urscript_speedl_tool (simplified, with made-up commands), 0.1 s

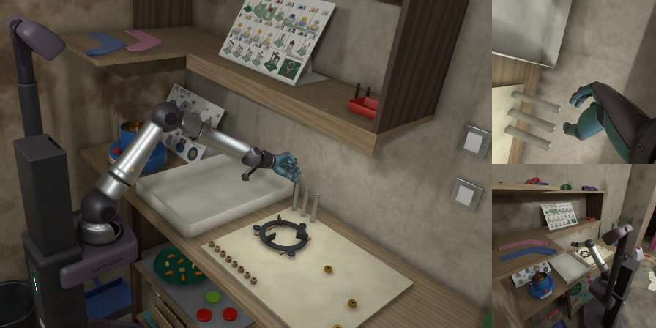R 273 838 1527, 86 48 -14, 16 0 99, 40, tips 15 19 125, 24 74 126, 6 74 125, -10 40 66, -22 39 59. Base. Camera 1008, 4 46 88, 100 -9 0

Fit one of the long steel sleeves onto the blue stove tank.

speedl(in_tool([0.000, 0.000, 0.000, 0.00, 0.00, 0.00]), a=5)
rq_move(148)
set_thumb([0.000, 0.000, 0.000])
set_index([0.000, 0.000, 0.000])
set_middle([0.000, 0.000, 0.000])
set_ring([0.000, 0.000, 0.000])
set_little([0.000, 0.000, 0.000])
set_base([0.000, 0.000, 0.00])
